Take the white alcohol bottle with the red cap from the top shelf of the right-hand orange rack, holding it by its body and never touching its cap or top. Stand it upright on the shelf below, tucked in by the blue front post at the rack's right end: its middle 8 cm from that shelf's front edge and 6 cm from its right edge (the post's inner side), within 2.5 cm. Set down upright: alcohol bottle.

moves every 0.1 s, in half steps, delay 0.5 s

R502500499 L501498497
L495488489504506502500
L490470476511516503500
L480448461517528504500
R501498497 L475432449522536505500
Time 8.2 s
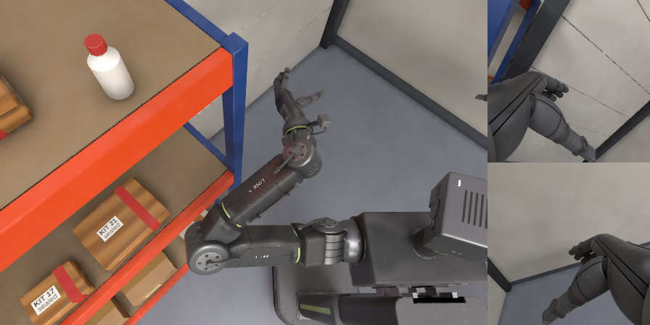C567 R666657371483565574597500523081t513490603i518589604m503590605r489590602l476588586e701631277 L538645367555517582582508443080t513510603i518411604m503411605r489410602l476412586e483677276

L472418440526540507500
L470406434529540508500
L468394426529538505500
L467386421528534504500
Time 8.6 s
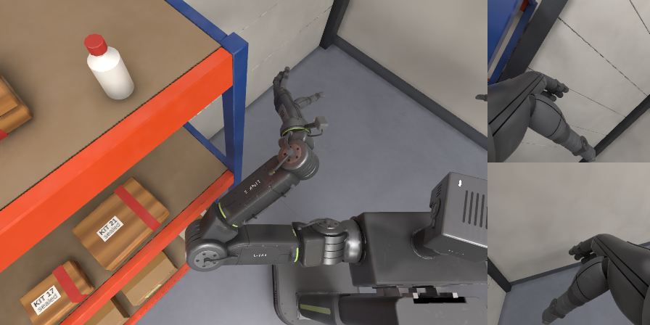C567 R667657371483565574597500523081t513490603i518589604m503590605r489590602l476588586e701631277 L537642364559515579579510440080t513510603i518411604m503411605r489410602l476412586e482681278

L463382419524526501500
L459382420521516499500
L450384420517506497500
L445386421511496495500
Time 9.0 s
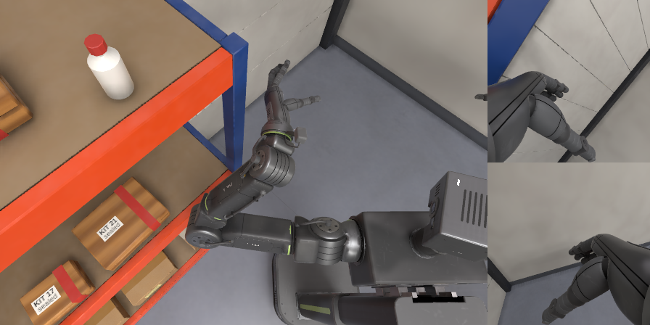C567 R666657371483565574597500523081t513490603i518589604m503590605r489590602l476588586e701631277 L533628355574508566563522426080t513510603i518411604m503410605r489410602l476412586e481695292

L435394423507484496500
L424402425503474493500
L414418431498464494500
L407432438493458493500
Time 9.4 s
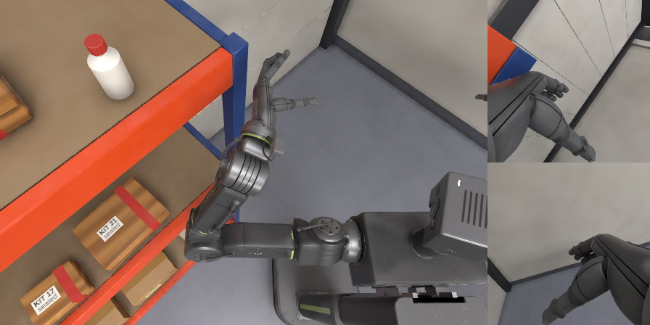C567 R666657371483565574597500523081t513490603i518589604m503590605r489590602l476588586e701631277 L526609342583501555552533421080t513510603i518411604m503410605r489410602l476412586e481688283

R502500499 L405450446490454492500
L405464454489450493500
L406478463487450494500
L404486468486450492500
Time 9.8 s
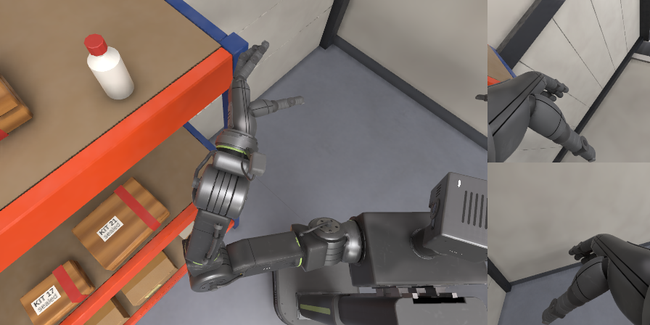C567 R666657370483565574597500523081t513490603i518589604m503590605r489590602l476588586e701631277 L514592329578497563560534427080t513510603i518411604m503410605r489410602l476412586e485676267

L403494474484450493500
L402500476484450493500
L403504478485450495500
L402508479485450495500
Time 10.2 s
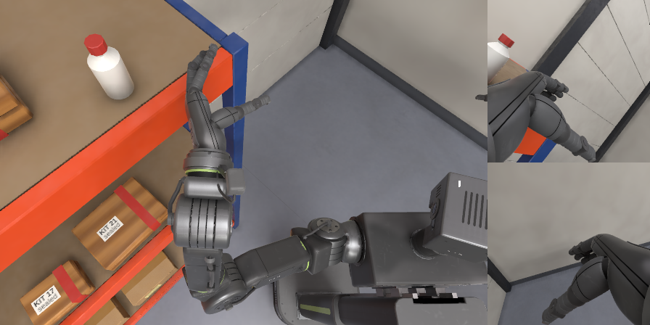C567 R666657370483565574597500523081t513490603i518589604m503590605r489590602l476588586e701631277 L498584321560499580577528443080t513510603i518411604m503410605r489410602l476412586e492666257

L401512482483450496500
L401516485483450496500
L408518489483454496500
L421518491486460497500
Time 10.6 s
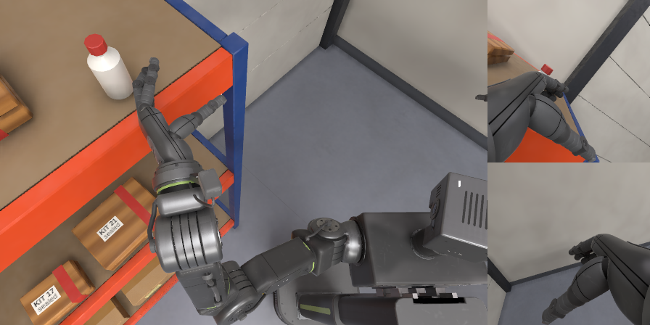C567 R666657370483565574597500523081t513490603i518589604m503590605r489590602l476588586e701631277 L480583317536504593591521464080t513510603i518411604m503410605r489410602l476412586e497661253

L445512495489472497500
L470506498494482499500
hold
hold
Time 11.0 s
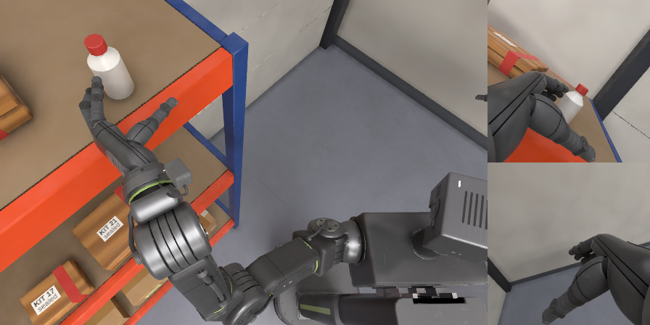C567 R666657370483565574597500523081t513490603i518589604m503590605r489590602l476588586e701631277 L463585313510512599598517488080t513510603i518411604m503410605r489410602l476412586e500656251

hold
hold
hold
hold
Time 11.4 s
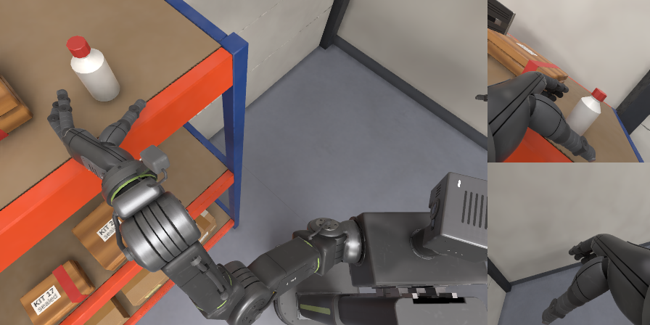C567 R666657370483565574597500523081t513490603i518589604m503590605r489590602l476588586e701631277 L453588312495518598599515502080t513510603i518411604m503410605r489410602l476412586e502654252

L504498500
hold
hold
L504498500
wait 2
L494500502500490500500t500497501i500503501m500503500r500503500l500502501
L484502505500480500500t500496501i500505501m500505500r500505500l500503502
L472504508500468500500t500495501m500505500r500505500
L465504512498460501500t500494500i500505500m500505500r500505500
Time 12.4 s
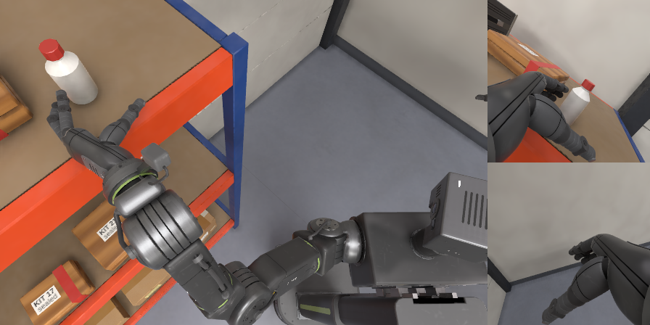C567 R666657370483565574597500523081t513490603i518589604m503590605r489590602l476588586e701631277 L453588313494518598599515503080t513510603i518411604m503410605r489410602l476412586e502654252

L460506523498458501500t500495500i500505500m500505500r500505500l500503502
L459508536498460501500t500495501i500503500m500502500r500504500l500504502
L459508552497472499500t500482501i500509501m500506500
L466508562494484499500t500499500i500501500m500502500
L473508559494494499500i500499500m500501500
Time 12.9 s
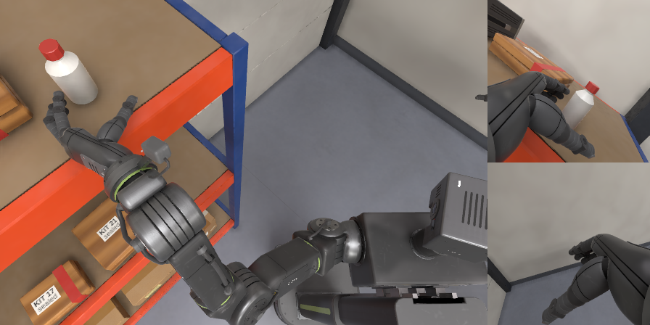C567 R666657370483565574597500523081t513490603i518589604m503590605r489590602l476588586e701631277 L450588313486518597598515512079t513506604i518416605m503415605r490415602l476415587e502653252

L482506547494498499500
L489502528
hold
Lt500501500
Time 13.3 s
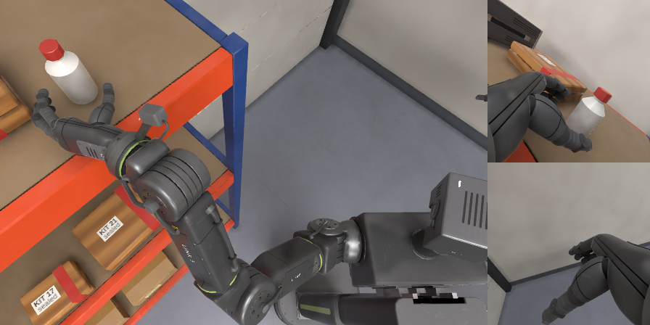C567 R666657370483565574597500523081t513490603i518589604m503590605r489590602l476588586e701631277 L443589318465519592593516533065t513498605i518421606m503419605r490419602l476418589e504650254

hold
hold
hold
hold
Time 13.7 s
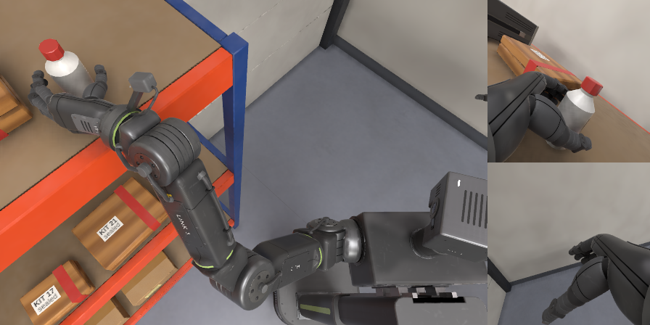C567 R666657371483565574597500523081t513490603i518589604m503590605r489590602l476588586e701631277 L438591327462522590592516535067t513500605i518421606m503421605r490419602l476419589e503647260

hold
L505498497
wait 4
Lt500496500i500504500m500505500r500505500l500503501
hold
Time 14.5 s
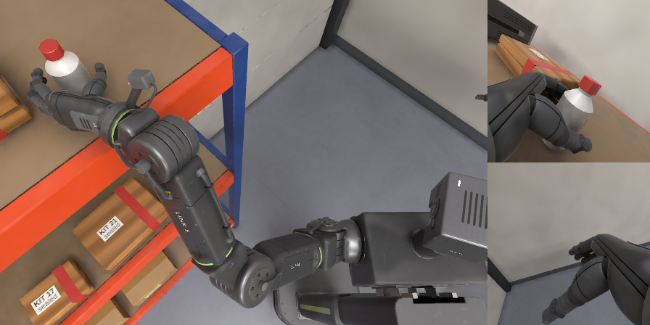C567 R666657370483565574597500523081t513490603i518589604m503590605r489590602l476588586e701631277 L438591327462522590592516535068t513501605i518421606m503420605r490419602l476419589e503647261

Lt500496500m500505500r500505500
Lt500496500i500503500m500505500r500505500l500505501
Lt500496500i500504500m500505500r500505500l500509501
Lt500496500m500505500r500505500
Lt500496500i500504500m500505500r500505500l500507500
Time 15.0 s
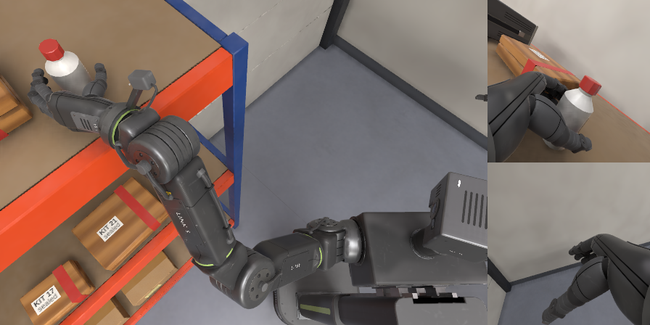C567 R666657370483565574597500523081t513490603i518589604m503590605r489590602l476588586e701631277 L438591327462522590592516535062t513498605i518424606m503424605r490423602l476421590e503647261

Lt500496500i500504500m500505500r500505500l500506500
Lt500496500i500504500m500505500r500505500l500506500
Lt500496500i500504500m500505500r500505500l500506500
Lt500496500i500505500m500499500r500505500l500506500
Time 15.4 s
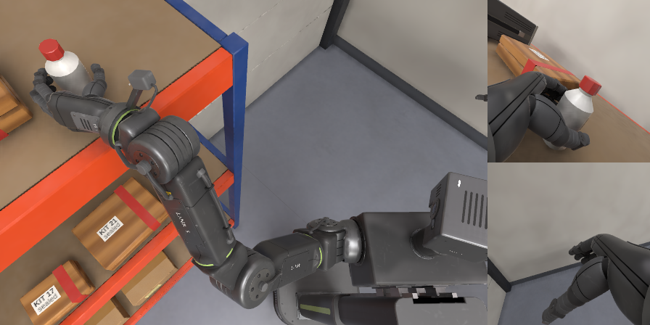C567 R666657370483565574597500523081t513490603i518589604m503590605r489590602l476588586e701631277 L438591327462522590592516535054t513495605i518427606m504429605r490428602l477429591e503647261

Lt500496500i500505500r500505500l500506500
Lt500501500i500505500r500505500l500506500
Lt500495499i500502499m500503499r500501500l501498500
Lt500486498i500505499m500506499r500502500
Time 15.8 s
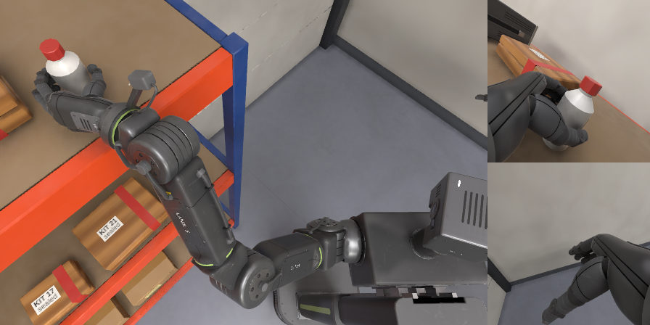C567 R666657370483565574597500523081t513490603i518589604m503590605r489590602l476588586e701631277 L438591327462522590592516535044t513490605i518432606m504434605r490434602l476436591e503647261

Lt501477496i500508499m500507499r500502499
L503492498i500510498r500503499l500498500
L505484497t501478495i500512498m500507499r500504499l500501500
L508472495r500504499
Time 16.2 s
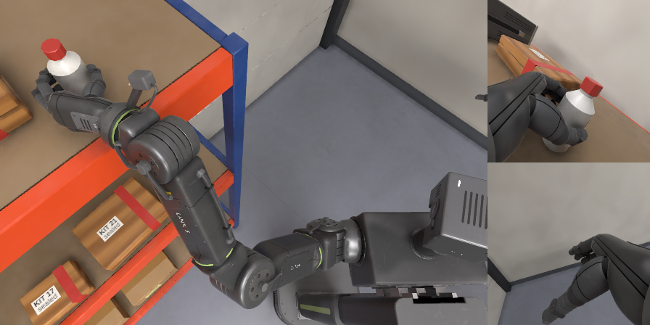C567 R666657370483565574597500523081t513490603i518589604m503590605r489590602l476588586e701631277 L438591327462522590592516535043t513490605i518436606m504433605r490439602l476443591e503647261

L512462493
L514462491
hold
L507486496
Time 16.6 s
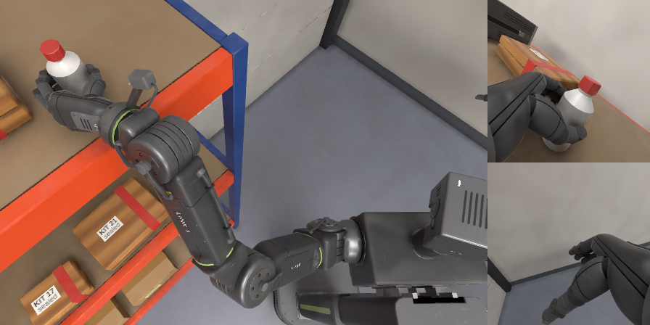C567 R666657370483565574597500523081t513490603i518589604m503590605r489590602l476588586e701631277 L438590327462523590592516535038t513487604i518435605m503436605r489438602l477439591e503647261

L503494498
hold
hold
L531496490507506503500
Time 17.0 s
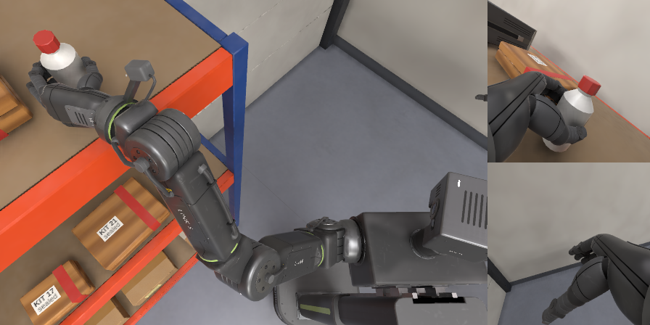C567 R666657370483565574597500523081t513490603i518589604m503590605r489590602l476588586e701631277 L439585326462523590592516535038t513487604i518436605m503436605r489438602l477440591e506643264

L563494477515512505500e485536450
L597494463524520508500
L619494453530524510500
L633500449532528510500t500479495m500507498
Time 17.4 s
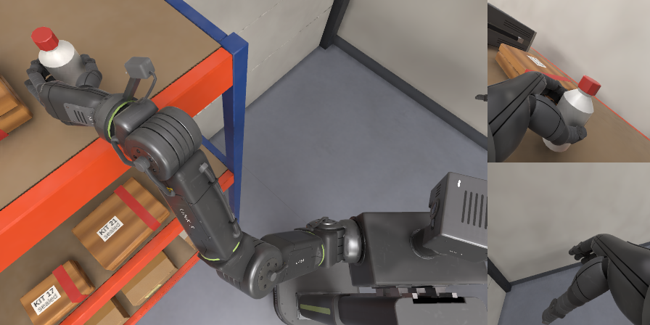C567 R666657370483565574597500523081t513490603i518589604m503590605r489590602l476588586e701631277 L439584326462522590592516535038t513487604i518436605m503436605r489438602l477440591e506642265

L637508451534530509500e482576433
L632526455535534506500e479586440
L623546463531536504500e471598454
L604576474524540501500e456614478
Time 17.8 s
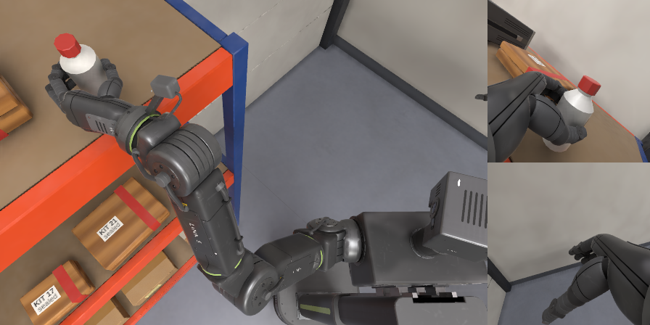C567 R666657371483565574597500523081t513490603i518589604m503590605r489590602l476588586e701631277 L450584323468513594594516530038t513487604i518436605m503436605r489438602l477440591e505647258

L587600488514542500500e454624491
L569618504501542502500e468618490
L558626518489540502500e483608485
L548630527481538503500e489600490
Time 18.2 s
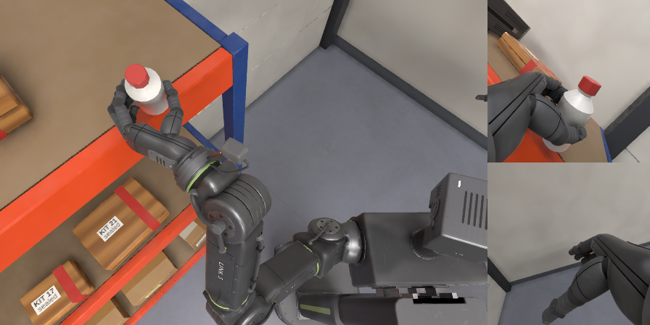C567 R666657370483565574597500523081t513490603i518589604m503590605r489590602l476588586e701631277 L472585315484492598597516517038t513487604i518436605m503437605r489438602l477440591e501659246

L538632535474534504500
L525632543473530505500
L510630553471526506500
L493626561474520507500
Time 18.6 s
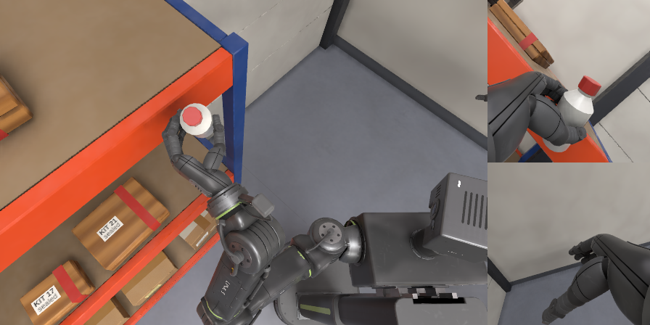C567 R666657370483565574597500523081t513490603i518589604m503590605r489590602l476588586e701631277 L486601313506484599599516497038t513487604i518436605m503437605r489438602l477440591e495679243

L478622566475514506500
L465614572478506507500
L453608575480500506500
L443602578483496506500
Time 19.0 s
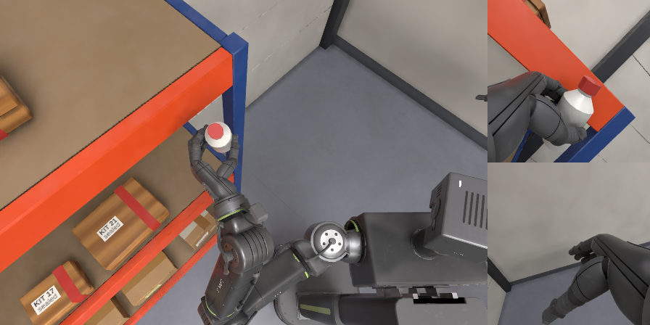C567 R666657370483565574597500523081t513490603i518589604m503590605r489590602l476588586e701630277 L492624319524496597596517476038t513487604i518436605m503437605r489438602l477440591e493696241

L437598580486492504500
L434598579489492505500
L436600575489492505500
L442608570489494505500t499478495m501507498r501503499e493508511
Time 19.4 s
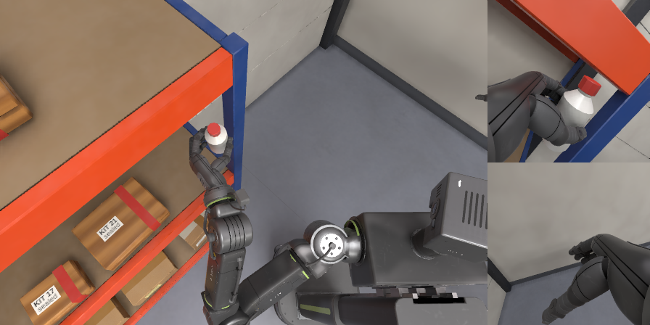C567 R666657370483565574597500523081t513490603i518589604m503590605r489590602l476588586e701630277 L488644330532510594593516467038t513487604i518436605m503437605r489438602l477440591e495707240

L448616561489496505500
L462626548490500504500
L475632535492504503500
L492638517495510503500
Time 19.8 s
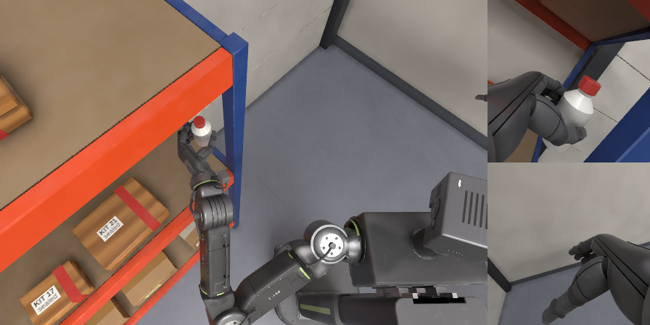C567 R666657370483565574597500523081t513490603i518589604m503590605r489590602l476588586e701630277 L478661344529517594593516468038t513487604i518436605m503437605r489438602l477440591e495709240

L504640502497514502500t502478496i499511498r500503500e524512471
L516640492497518502500e524494466
L521638489498518501500e511436472
L520634487498514501500e495392484
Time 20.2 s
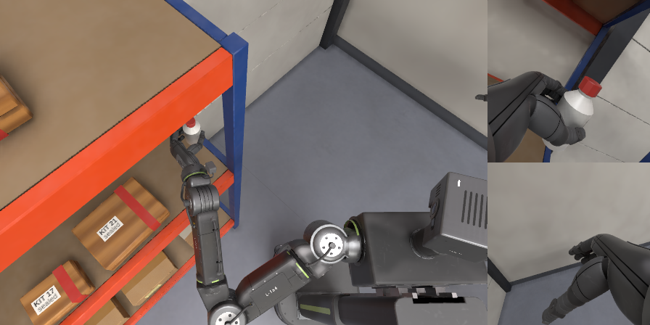C567 R666657371483565574597500523081t513490603i518589604m503590605r489590602l476588586e701631277 L469681354528523593593517468038t511487604i518436605m504436605r490437602l477440591e495711241

L516628485497510499500e486400504
L515606486e484442515
L515582490e488482515
L510548494500502500500e494498509
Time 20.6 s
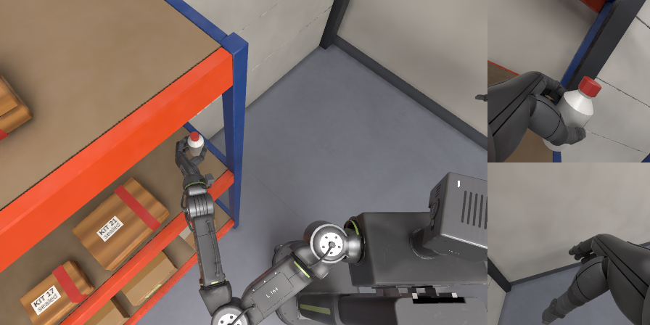C567 R666657370483565574597500523081t513490603i518589604m503590605r489590602l476588586e701631277 L470705355536525590590517459038t512487604i517436605m504436605r490437602l477440591e498713237

Le498506504
L503506498
Lt503478495m500508498r501504499
hold
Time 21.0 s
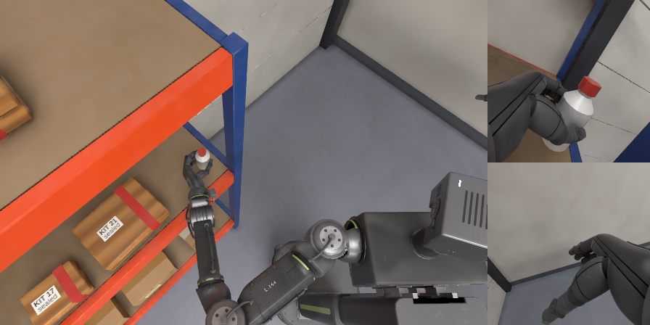C567 R666657370483565574597500523081t513490603i518589604m503590605r489590602l476588586e701630277 L473726353541525588587517454038t512487605i517436605m504436605r490437602l477440591e497699236

hold
hold
L501506502497500499500
L501516502496500498500
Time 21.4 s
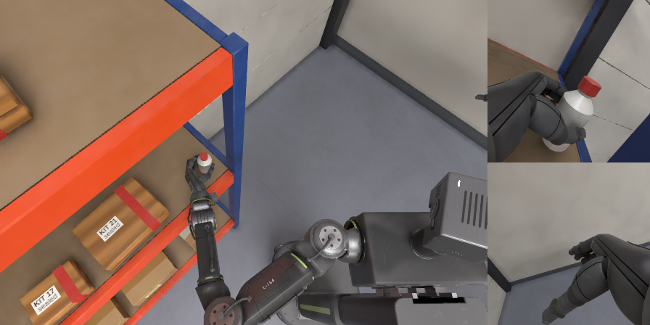C567 R666657370483565574597500523081t513490603i518589604m503590605r489590602l476588586e701631277 L474730352542525587587517454038t512487605i517436605m504436605r490437602l477440591e496699237

L501522502
L501524502
L501520502499500498500
L501514502
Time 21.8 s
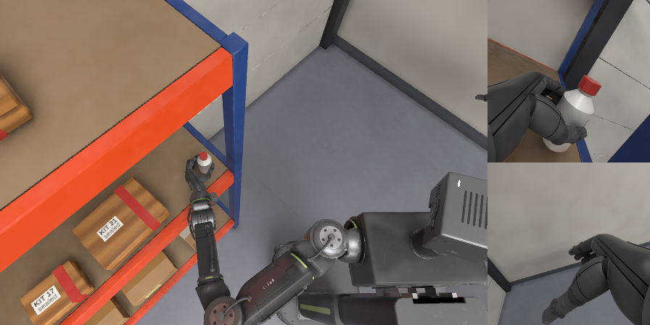C567 R666657370483565574597500523081t513490603i518589604m503590605r489590602l476588586e701631277 L473730352542525587587517454038t513487605i517436605m504437605r490438602l477440591e496699237

L502508499
hold
hold
hold
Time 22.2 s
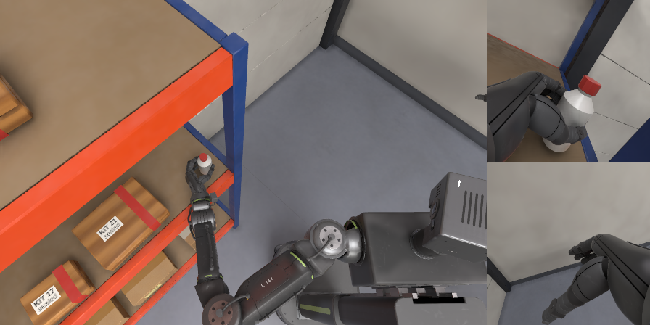C567 R666657370483565574597500523081t513490603i518589604m503590605r489590602l476588586e701631277 L473734353542526587587515453038t514487605i517436605m504437605r490438602l477440591e495699238

Lt500483497i500508499m500506498r500502500
Lt500494500i500503500m500502500r500501500
Lt500501500i500499500m500499500r500499500l500499500
Lt500501500i500499500m500499500r500499500l500498500
Lt500501500i500498500m500498500r500498500l500497500
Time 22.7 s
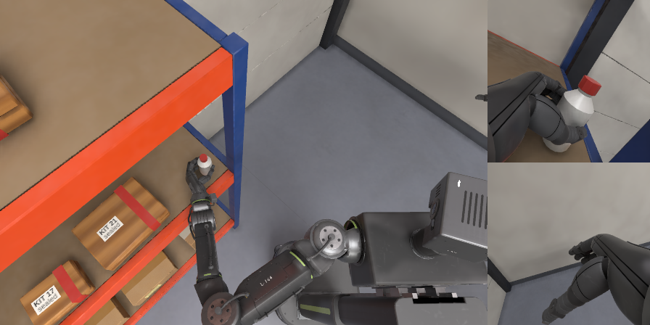C567 R666657370483565574597500523081t513490603i518589604m503590605r489590602l476588586e701631277 L473736353542526587587514453038t514487605i517436605m504437605r490438602l477440591e495700239

Lt500502500i500498500m500497500r500497500l500497500
Lt500505500i500494500m500494500r500493500l500493500
Lt500509500i500489500m500489500r500488500l500484499
Lt500512500i500487500m500487500r500485500l500483498
Lt500508500
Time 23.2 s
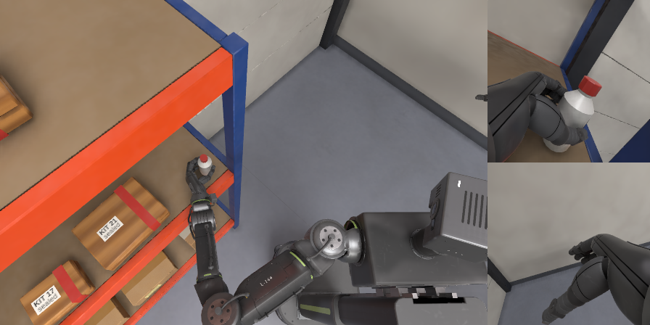C567 R666657370483565574597500523081t513490603i518589604m503590605r489590602l476588586e701631277 L473736353542526587587514453042t513490605i517434605m503435605r490436602l477439591e495700239

hold
hold
L501498497
L494496483
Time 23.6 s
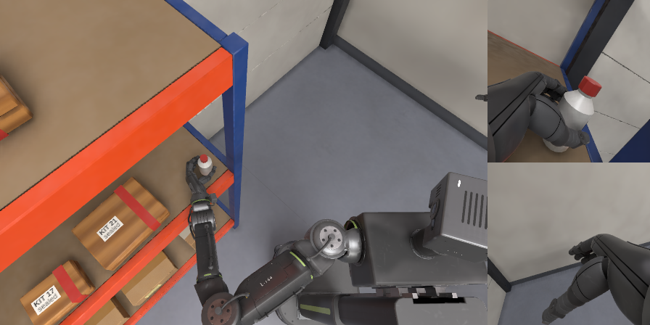C567 R666657370483565574597500523081t513490603i518589604m503590605r489590602l476588586e701631277 L473736353542526587587514453057t513496605i517426606m503427605r490427602l477426592e495700239

L484492463
L472488437
L468482419
L479474402
L496466396
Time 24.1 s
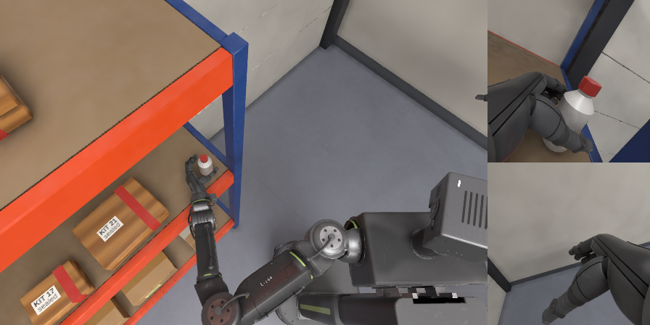C567 R666657370483565574597500523081t513490603i518589604m503590605r489590602l476588586e701631277 L473736353542526587587514453070t513502605i517419605m503420605r490419602l477419589e495700239

L513466404
L524468421
L520478449
hold
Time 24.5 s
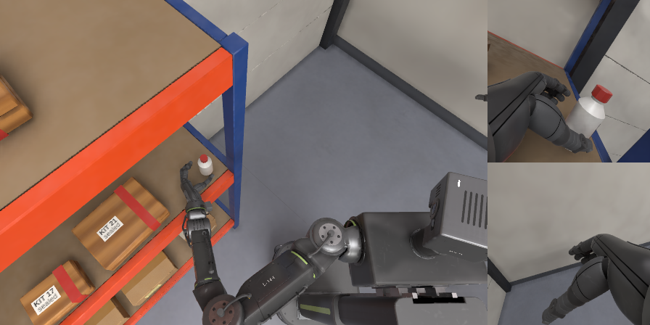C567 R666657370483565574597500523081t513490603i518589604m503590605r489590602l476588586e701631277 L469734344542526587587514454070t513502605i517419605m503420605r490419602l477419589e496690237

hold
hold
L501498502
hold
